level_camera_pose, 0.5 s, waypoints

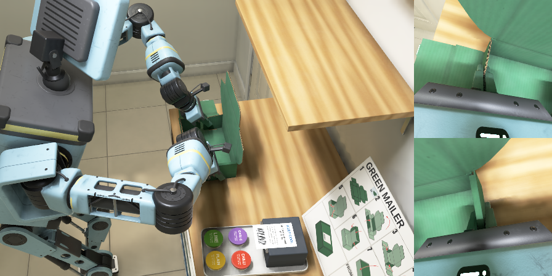R 60 1167 914, 46 88 9, 20 0 -98, 10. L 18 1146 1139, 56 82 12, 20 0 -98, 2. Base. Camera 1188, 1 73 68, 100 -1 0
R515792479546588509520500402010 L504787535556582512520500402002 B500500500

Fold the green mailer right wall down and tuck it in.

R515793479549587511521500402000 L505787535556582512520500402030
